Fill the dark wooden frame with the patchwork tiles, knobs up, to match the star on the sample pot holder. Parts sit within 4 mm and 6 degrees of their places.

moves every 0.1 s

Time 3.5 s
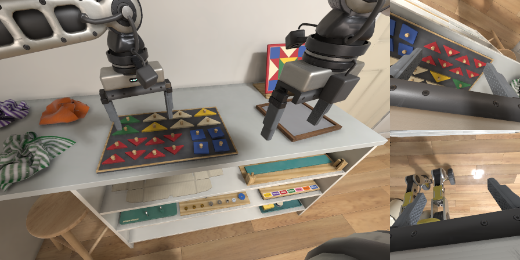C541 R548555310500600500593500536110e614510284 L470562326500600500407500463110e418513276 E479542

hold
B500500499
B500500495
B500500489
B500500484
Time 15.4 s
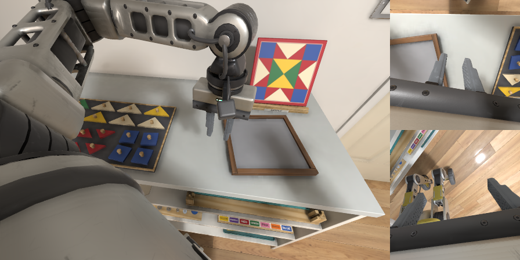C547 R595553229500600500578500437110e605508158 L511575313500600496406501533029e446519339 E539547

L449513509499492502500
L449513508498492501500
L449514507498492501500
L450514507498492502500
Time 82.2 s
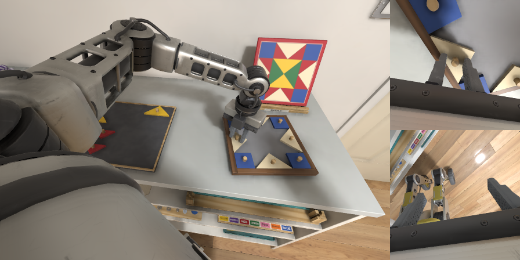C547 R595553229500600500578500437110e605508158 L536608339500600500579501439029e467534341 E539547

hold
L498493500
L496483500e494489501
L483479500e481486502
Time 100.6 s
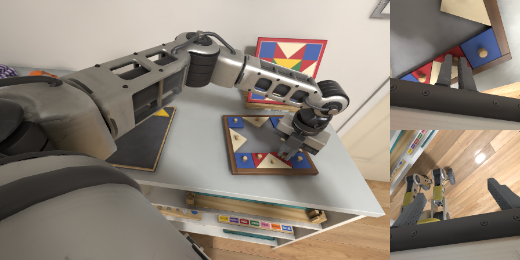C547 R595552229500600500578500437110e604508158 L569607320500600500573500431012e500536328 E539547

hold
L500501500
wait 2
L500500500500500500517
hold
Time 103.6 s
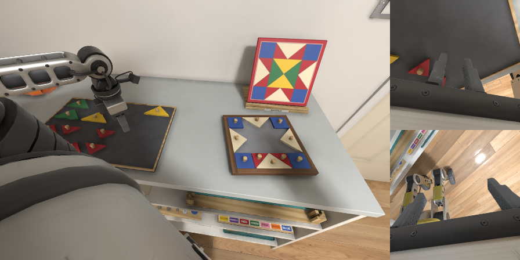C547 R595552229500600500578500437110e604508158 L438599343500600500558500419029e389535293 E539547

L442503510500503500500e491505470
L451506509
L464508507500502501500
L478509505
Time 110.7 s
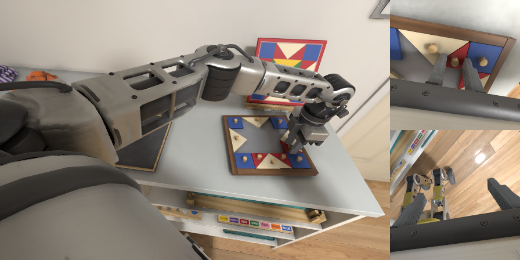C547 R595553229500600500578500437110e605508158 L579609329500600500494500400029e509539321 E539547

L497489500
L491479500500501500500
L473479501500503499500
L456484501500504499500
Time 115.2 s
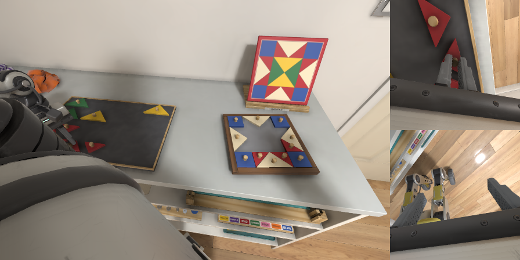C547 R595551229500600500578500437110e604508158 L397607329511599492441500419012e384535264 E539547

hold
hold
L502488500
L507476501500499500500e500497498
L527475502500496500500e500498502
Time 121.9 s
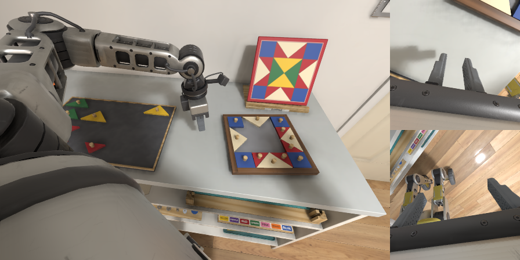C547 R595552229500600500578500437110e605508158 L501597343514599502514500401029e423531332 E539547

L435501496500504500500
L435500496499504500500
L436500496499504501500e453504449
L436500496500504501500e461506447
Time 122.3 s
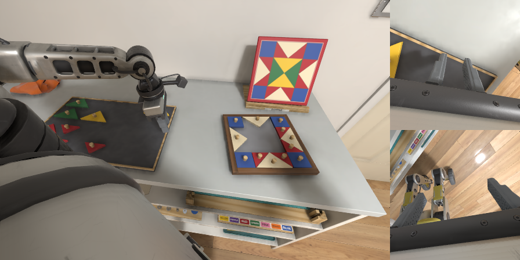C547 R595551229500600500578500437110e605508158 L473597341514599501508500400029e400532312 E539547

L436500497500504501500e466508444
L436501496499504501500e473504446
L436501496499503500500e481502449
L436500496500503501500e485501450
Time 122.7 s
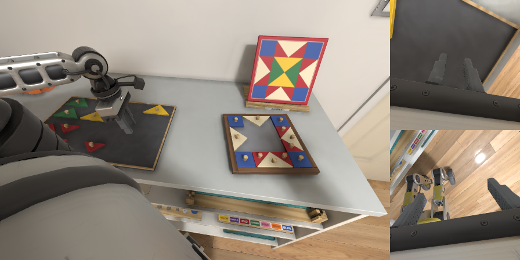C547 R595551229500600500578500437110e604508158 L444597339514599500502500400029e387534287 E539547

L436500496500504501500e491502457
L436500497500504501500
L436500497500504500500
L436500496500504500500e499501477
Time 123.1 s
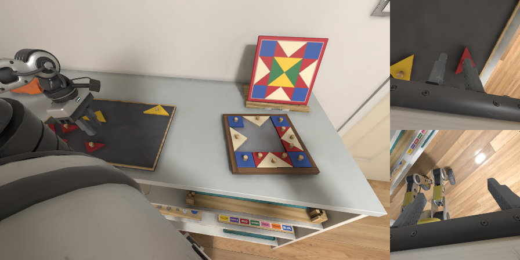C547 R595551229500600500578500437110e604508158 L416597338514599500496500400029e384534270 E539547

L436501496500504501500e500503484
L438502496500504501500
L446505497500503501500
L456507498500503501500
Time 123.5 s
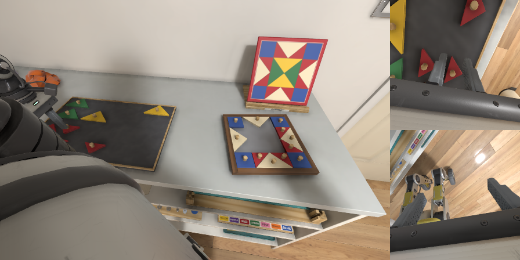C547 R595552229500600500578500437110e605508158 L389599336514599499491500400029e384535265 E539547

L471509499
L485509500
L494506500
hold
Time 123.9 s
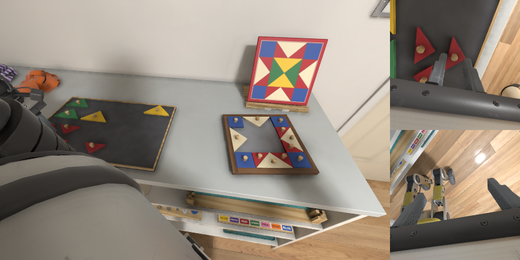C547 R595552229500600500578500437110e605508158 L380602335514599499489500401029e384535266 E539547

hold
hold
L500506501e500504502
L501511501e500506503
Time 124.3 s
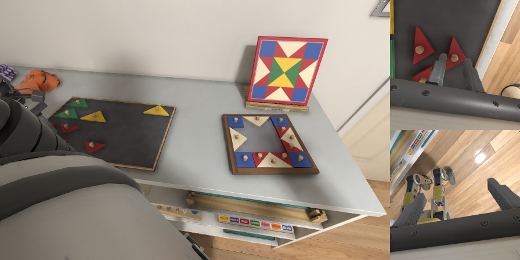C547 R595551229500600500578500437110e605507158 L380603335514599499489500401029e384535266 E539547

L501512501e500505503
L500510500e500504502
L500507500e500503502
L500503500e500501501
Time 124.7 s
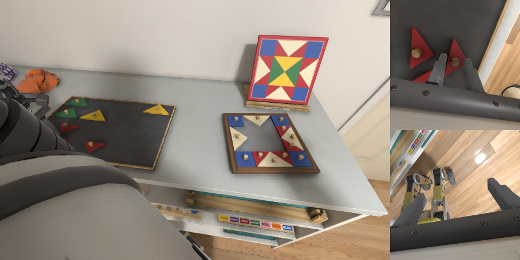C547 R595550229500600500578500437110e604507158 L380606336514599499489500401029e384536267 E539547

L500501500e500500501
Le500500501
hold
L500500500500500500471
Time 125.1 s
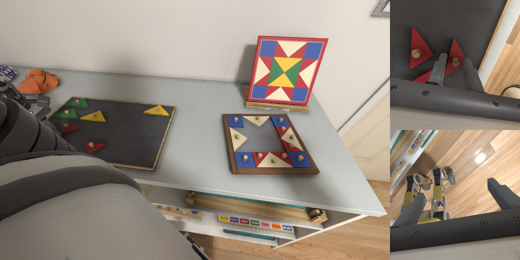C547 R595551229500600500578500437110e605508158 L380607336514599499489500401029e384537267 E539547

hold
hold
hold
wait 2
L501489500
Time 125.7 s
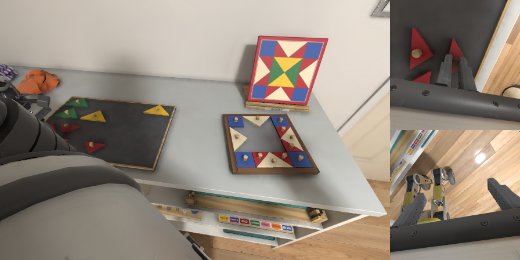C547 R595551229500600500578500437110e605508158 L380607335514599499489500401012e384537267 E539547

L506477500
L525474502500497500500e500495495
L546478505500494500500
L557487507500492500500
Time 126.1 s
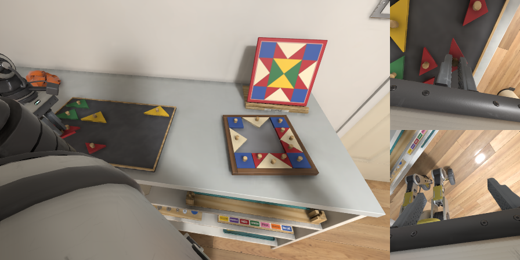C547 R595552229500600500578500437110e605508158 L394598337513599500496500400012e384535265 E539547

L560494507500491499500
L561498508500491499500e500502516
L562500508500492499500e501503523
L562500507500492499500e503502529
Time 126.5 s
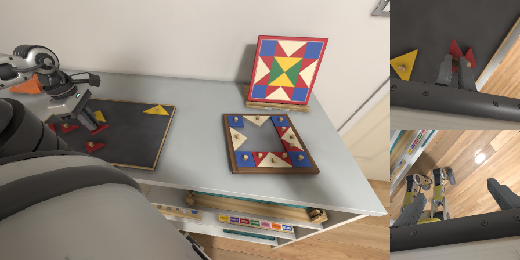C547 R595551229500600500578500437110e604508158 L422595340513599501509500400012e384534273 E539547

L562500506500491500500e505499535
L562500507500491500500e509499542
L561500507500491499500
L561500507500491499500
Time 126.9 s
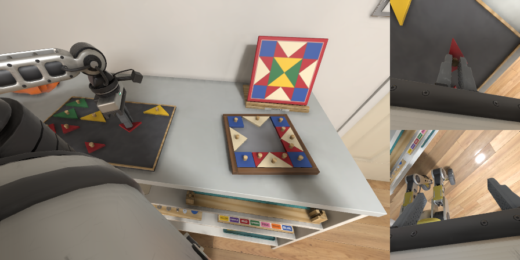C547 R595551229500600500578500437110e605508158 L449596343513599503522500402012e388533291 E539547

L561500507500491499500
L561500507501491499500
L562500507500491500500
L561500507500491500500
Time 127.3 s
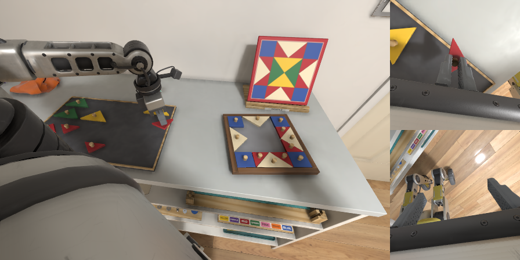C547 R595551229500600500578500437110e605508158 L477596347512599505535500406012e402532314 E539547

L561500507500491499500
L561499507500491499500
Re500500501 L562499507501491500500e555495535
L562500507501492500500e557493529
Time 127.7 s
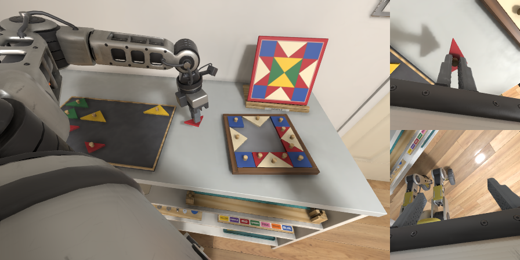C547 R595551229500600500578500437110e605508158 L504596350511599507547500412012e424530333 E539547

L561500507501492499500
L561500506500491499500
L561500506500491500500
L561500507500492500500
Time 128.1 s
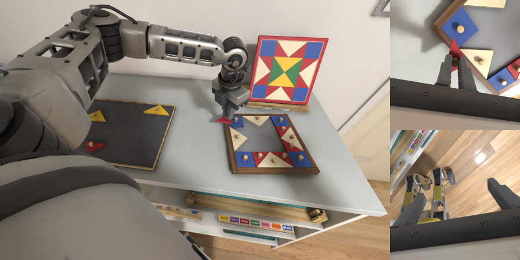C547 R595551229500600500578500437110e604507158 L532595353510599508559500419012e452529341 E539547

L561500507501492499500
L561501507501491499500
L559502507500491499500
L552504506500493500500
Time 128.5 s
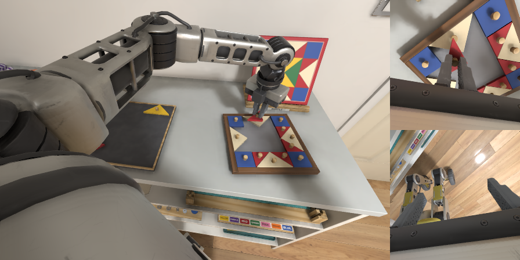C547 R595551229500600500578500437110e604507158 L558596356510599509569500428012e480531338 E539547

L542506506501494500500
L528507504501496499500
L515508503
L505506503
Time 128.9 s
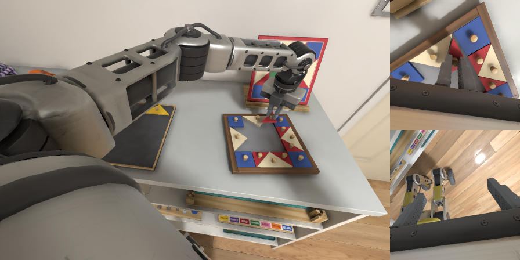C547 R595551229500600500578500437110e605507158 L569599357509599510572500431012e495535331 E539547

L501502501500499500500
hold
hold
L499506500
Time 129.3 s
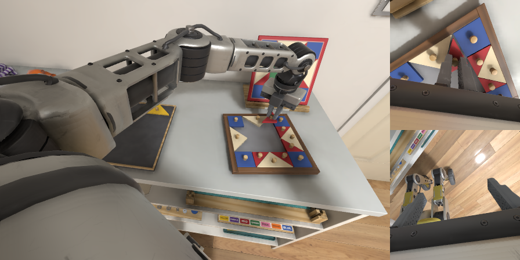C547 R595551229500600500578500437110e605508158 L570600357509599510573500432012e496535331 E539547

L500512500
L500513500
L500509500
L500506502
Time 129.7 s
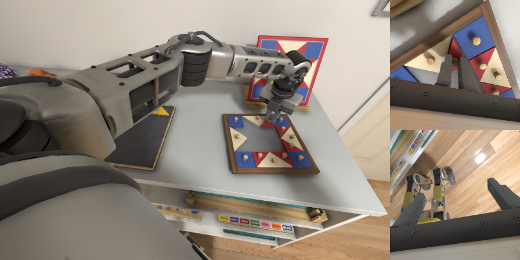C547 R595551229500600500578500437110e605508158 L569604357509599510573500432012e496537330 E539547

L501505503
L501504502
L500503501
hold
hold
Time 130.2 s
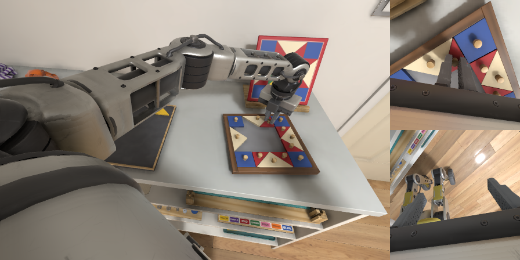C547 R595551229500600500578500437110e605508158 L570606358510599510573500431012e497539330 E539547

L500501500500501500517
hold
hold
hold
